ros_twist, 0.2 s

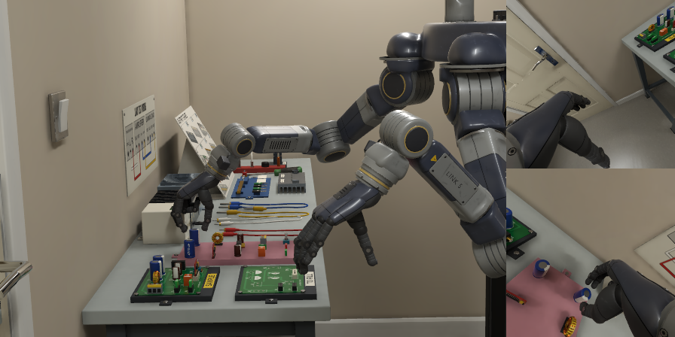R 599 -277 863, 0 0 -100, 98 -17 0, 34, tips 15 22 124, 23 71 126, 6 72 125, -10 40 66, -22 39 60. L 401 429 955, 0 0 -100, -100 0 0, 96, tips 15 12 123, 21 -106 124, 4 -106 125, -13 -107 122, -28 -104 102. Base. Camera 692 1740 1339, -12 -98 -17, -99 13 -3

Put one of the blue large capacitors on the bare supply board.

right_twist: {linear: {x: 0.001, y: 0.003, z: -0.036}, angular: {x: 0.00, y: 0.00, z: 0.00}}
right_gripper: {position: 0.034}
right_thumb: {thumb_x: 0.000, thumb_y: 0.000, thumb_z: 0.000}
right_index: {index_x: 0.000, index_y: 0.000, index_z: 0.000}
right_middle: {middle_x: 0.000, middle_y: 0.000, middle_z: 0.000}
right_ring: {ring_x: 0.000, ring_y: 0.000, ring_z: 0.000}
right_little: {little_x: 0.000, little_y: 0.000, little_z: 0.000}
left_twist: {linear: {x: 0.000, y: 0.002, z: 0.002}, angular: {x: 0.00, y: 0.00, z: 0.00}}
left_gripper: {position: 0.096}
left_thumb: {thumb_x: 0.000, thumb_y: 0.000, thumb_z: 0.000}
left_index: {index_x: 0.000, index_y: 0.000, index_z: 0.000}
left_middle: {middle_x: 0.000, middle_y: 0.000, middle_z: 0.000}
left_ring: {ring_x: 0.000, ring_y: 0.000, ring_z: 0.000}
left_little: {little_x: 0.000, little_y: 0.000, little_z: 0.000}
cmd_vel: {linear: {x: 0.000, y: 0.000}, angular: {z: 0.00}}
